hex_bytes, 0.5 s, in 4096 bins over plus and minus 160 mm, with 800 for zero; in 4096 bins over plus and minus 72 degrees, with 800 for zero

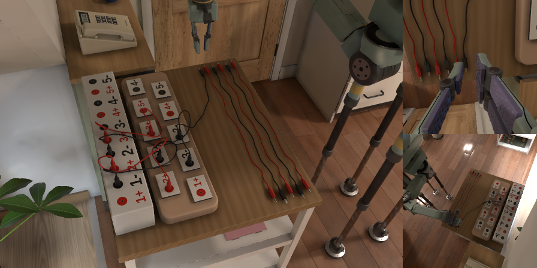R 30 779 1077, 2 99 -13, -98 -1 -21, 18. Base. Camera 920, 3 75 66, 100 -4 0

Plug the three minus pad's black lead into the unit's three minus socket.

6967D58F781170675FDA5800800800
